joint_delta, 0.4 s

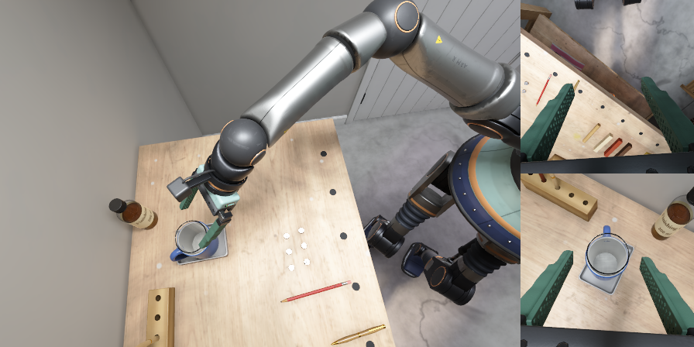R joints -31 126 14 68 -62 45 14, 568 -579 190, 58 -21 -79, -34 -94 0, 80. L joints 157 -5 -122 59 -17 104 -128, 347 -20 377, 0 0 -100, 0 100 0, 80. Torso joints 308. Camera 550 -378 689, -26 -30 -92, -62 78 -8

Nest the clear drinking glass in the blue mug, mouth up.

R585492453569465512542500 L500500500500500500500500
